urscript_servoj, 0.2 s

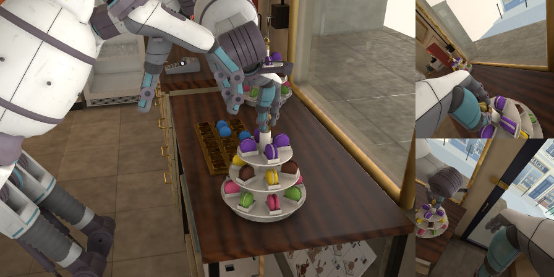R joints 56 79 23 114 86 -107 20, 504 -548 1302, -1 0 -100, 100 1 -1, 119, tips 21 -14 152, 30 130 154, 6 130 155. L joints 139 -11 -102 74 93 -112 143, 681 -243 1108, 0 0 -100, -43 -90 0, 17, tips 22 -39 153, 34 -75 154, 9 -77 154. Torso joints 426. Base. Camera 532 -1166 1563, 0 88 -47, 100 -2 -4
servoj([0.9861, 1.3861, 0.3999, 1.9885, 1.5090, -1.8709, 0.3536]) # right
rq_move(0) # right
set_thumb([0.021, -0.014, 0.152]) # right
set_index([0.030, 0.130, 0.154]) # right
set_middle([0.006, 0.130, 0.155]) # right
servoj([2.4219, -0.1845, -1.7772, 1.2997, 1.6151, -1.9516, 2.4949]) # left
rq_move(218) # left
set_thumb([0.022, -0.039, 0.153]) # left
set_index([0.034, -0.075, 0.154]) # left
set_middle([0.009, -0.077, 0.154]) # left
set_torso([0.426])
set_base([0.000, 0.000, 0.0000])

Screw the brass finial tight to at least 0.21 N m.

servoj([0.9860, 1.3874, 0.3957, 1.9887, 1.5084, -1.8690, 0.3538]) # right
servoj([2.4004, -0.0668, -1.7188, 1.5170, 1.3804, -1.7898, 2.1303]) # left
rq_move(250) # left
set_thumb([0.023, -0.054, 0.149]) # left
set_index([0.033, -0.068, 0.152]) # left
set_middle([0.009, -0.071, 0.152]) # left
set_base([0.000, 0.000, -0.0001])
